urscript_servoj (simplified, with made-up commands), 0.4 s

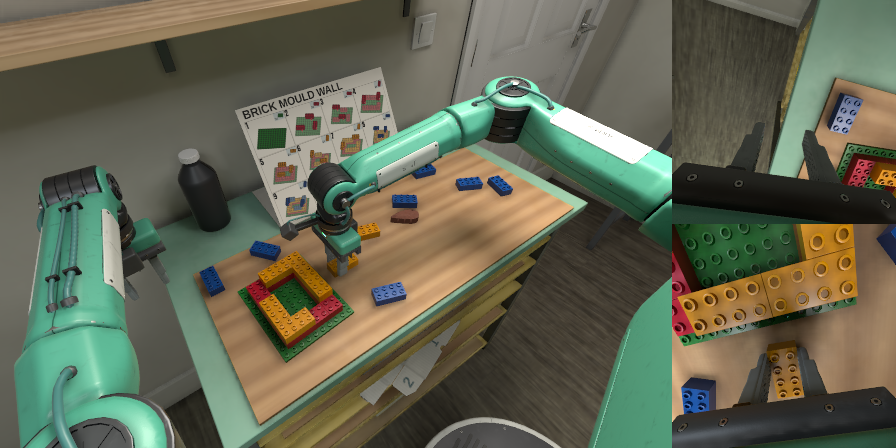R joints 97 17 -102 88 -83 81 -7, 608 -15 29, 0 0 -100, 97 -24 0, 30. L joints 99 25 -99 46 100 -91 11, 795 287 109, 0 0 -100, -17 -98 0, 44. Torso joints 554. Camera 287 315 600, 50 -52 -70, -74 -67 -4
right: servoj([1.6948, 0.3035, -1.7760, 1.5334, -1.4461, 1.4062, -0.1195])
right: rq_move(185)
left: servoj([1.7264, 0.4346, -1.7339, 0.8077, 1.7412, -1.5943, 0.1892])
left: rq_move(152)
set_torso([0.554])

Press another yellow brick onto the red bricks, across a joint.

right: servoj([1.7463, 0.2862, -1.7341, 1.5333, -1.3974, 1.4632, -0.1141])
right: rq_move(208)
left: servoj([1.7266, 0.4351, -1.7339, 0.8088, 1.7412, -1.5943, 0.1896])
